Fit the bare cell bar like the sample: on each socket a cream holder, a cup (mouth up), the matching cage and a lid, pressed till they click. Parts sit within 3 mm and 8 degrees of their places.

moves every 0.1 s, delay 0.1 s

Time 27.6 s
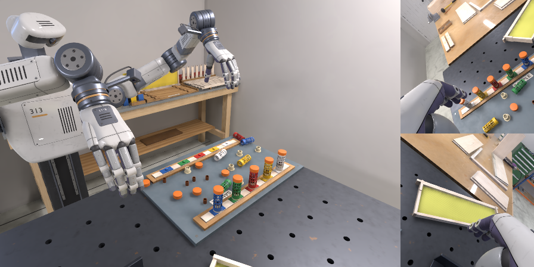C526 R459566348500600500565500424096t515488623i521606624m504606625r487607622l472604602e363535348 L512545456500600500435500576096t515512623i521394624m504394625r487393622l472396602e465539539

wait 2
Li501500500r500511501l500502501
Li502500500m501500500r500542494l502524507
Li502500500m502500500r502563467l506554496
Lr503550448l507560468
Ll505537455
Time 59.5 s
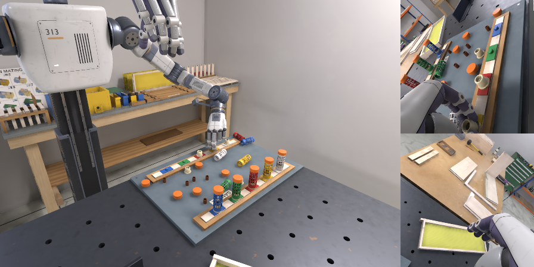C526 R477507365500600500565500424096t515488623i521606624m504606625r487607622l472604602e381476365 L511616470505599490517509598010t515466623i524443625m507439625r490457556l478459551e464558559

hold
Lt502481493i498509497m499511496
L500502500500501500500t501493498i499503499m499504499
Lt500501500i500499500m500499500
Lt500503500i500497500m500497500
Lt500505500i500495500m501495500
L500500500t500512500i501485500m500487500r500502504l500500503
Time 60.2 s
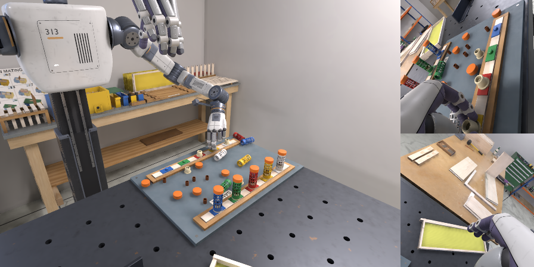C526 R477507365500600500565500424096t515488623i521606624m504606625r487607622l472604602e381476365 L511616470505599490518509598014t515468623i524441625m507437625r490457556l478459551e464558558

L500490499t500514501i500487500m500491500r500501503l500501503
L498480496500502501500t501513501i499492500m499495500r500502506l501502506
L487478481501507501500t500503500r500501504
L475486464503513501500t500498500r500500504l500500503
L467493451504518501500r500500502l500500502e525509467
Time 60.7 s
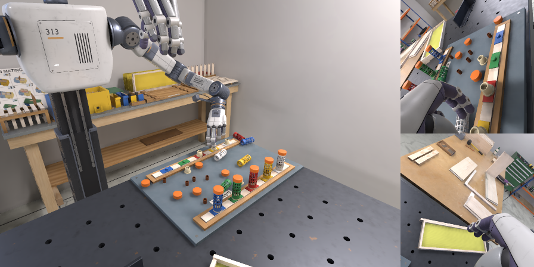C526 R478507365500600500565500424096t515488623i521606624m504606625r487607622l472604602e382476365 L509610467504599490521509597041t515483624i524427625m507427625r490459562l479461557e467556558

L465497447505521501500r500500502e524517455
L464499447505522501500t500499500r500500502
L466500451504521501500r500500502l501500501
L470505458503517501500r500501501
L476510466502512500500r500501501
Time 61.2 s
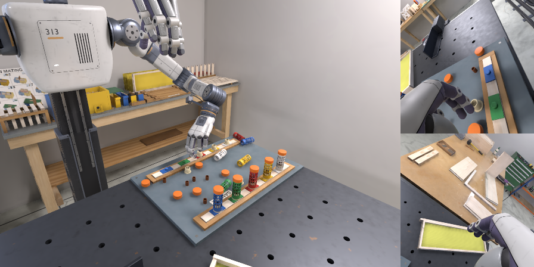C526 R478507365500600500565500424096t515488623i521606624m504606625r487607622l472604602e382476365 L492609441500600498553502584038t515480624i524427625m506427625r490459565l478461559e479564536

L486516480501507500500
L494517492
L499513499
L500505501500500500500
hold
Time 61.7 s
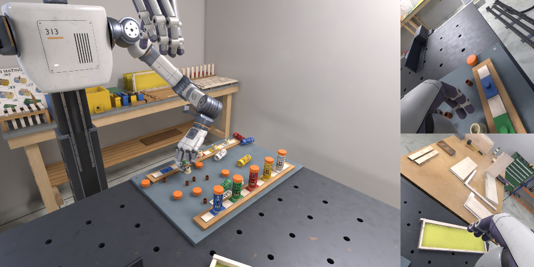C526 R478507365500600500565500424096t515488623i521606624m504606625r487607622l472604602e381476365 L486615432500600500563500577038t515480624i524427625m506427625r490460566l479461559e479569525

hold
hold
L501506500t500496500i500504500m500504500
L501511501
L500512501t500496500i500504500m500504500
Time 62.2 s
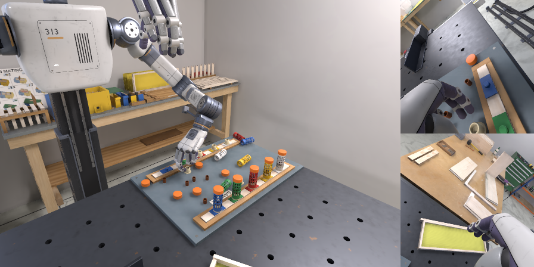C526 R478507365500600500565500424096t515488623i521606624m504606625r487607622l472604602e381476365 L486616432500600500563500577036t515479624i524428625m506428625r490460566l479461559e478569525

L500508500t500497500i500504500m500504500
L500504499t500497500i500504500m500504500
Lt500497500i500504500m500504500
L500500500t500497500i500504500m500504500
Lt500496500i500504500m500504500
